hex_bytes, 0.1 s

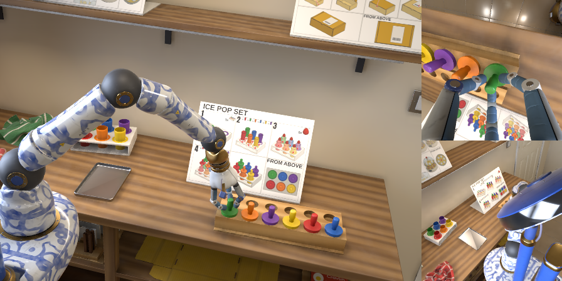R 131 865 1174, 29 95 11, -82 19 53, 26, tips 0 -19 147, 20 11 146, -18 11 147. Base. Camera 957, 4 48 88, 100 -8 0

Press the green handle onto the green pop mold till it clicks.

807807809800800800E1E80081A8007F17F88008147F5800800800800
